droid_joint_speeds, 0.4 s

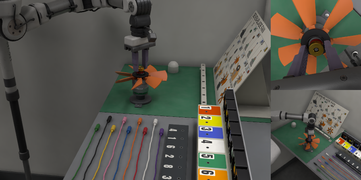R joints -56 98 85 106 81 93 -11, 723 23 957, 0 0 -100, -64 -77 0, 33. Torso joints 627. Base. Camera 909 -1207 1437, -15 90 -42, 99 16 -1

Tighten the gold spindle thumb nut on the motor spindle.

[-0.01, 0.13, 0.09, 0.01, -0.10, -0.13, -2.04, 0.70, 0.000, 0.000, 0.000, 0.000]
